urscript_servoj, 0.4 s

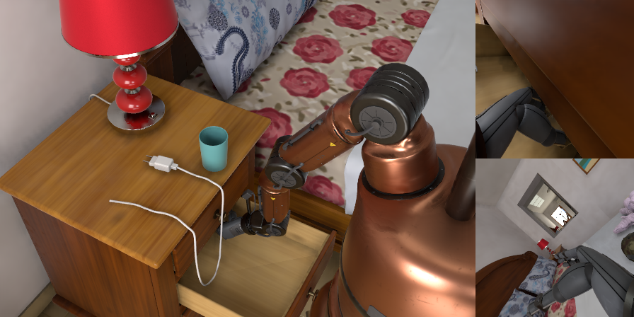R joints 10 37 3 121 -46 -67 95, 554 -63 706, 30 94 16, 95 -30 -4, 81, tips 13 -10 103, 18 89 104, 3 90 105, -11 90 102. L joints 88 118 15 40 6 -56 78, 101 592 42, 50 74 -44, 86 -38 34, 37, tips 13 -5 105, 13 -73 105, 5 -37 62, -8 -34 56. Torso joints 17. Camera -761 30 1350, 60 35 -72, 49 -87 -1
servoj([0.1701, 0.6480, 0.0598, 2.1037, -0.8054, -1.1665, 1.6644]) # right
rq_move(0) # right
set_thumb([0.013, -0.010, 0.103]) # right
set_index([0.018, 0.089, 0.104]) # right
set_middle([0.003, 0.090, 0.105]) # right
set_ring([-0.011, 0.090, 0.102]) # right
servoj([1.5301, 2.0649, 0.2624, 0.7058, 0.1073, -0.9837, 1.3528]) # left
rq_move(138) # left
set_thumb([0.013, -0.005, 0.105]) # left
set_index([0.013, -0.073, 0.105]) # left
set_middle([0.005, -0.037, 0.062]) # left
set_ring([-0.008, -0.034, 0.056]) # left
set_torso([0.017])

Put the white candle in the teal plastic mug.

servoj([1.5319, 2.0614, 0.2620, 0.7109, 0.1070, -0.9849, 1.3529]) # left
rq_move(158) # left
set_thumb([0.013, -0.009, 0.105]) # left
set_index([0.013, -0.068, 0.105]) # left
set_ring([-0.008, -0.034, 0.055]) # left
